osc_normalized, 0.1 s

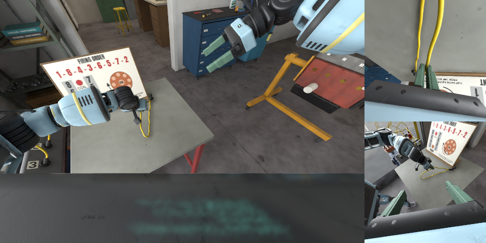R 516 -88 1232, 0 77 -64, 100 -1 0, 100. L 579 230 925, 51 5 -86, -11 99 -1, 6. Base. Head 0 52. Camera 112 0 1418, 62 0 -79, 0 -100 0

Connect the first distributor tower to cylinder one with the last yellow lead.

[0.000, 0.000, 0.000, 0.000, 0.000, 0.000, -0.82, -0.095, 0.068, 0.004, 0.000, 0.003, 0.060, 1.00, 0.000, 0.000, 0.000, 0.000, 0.000]
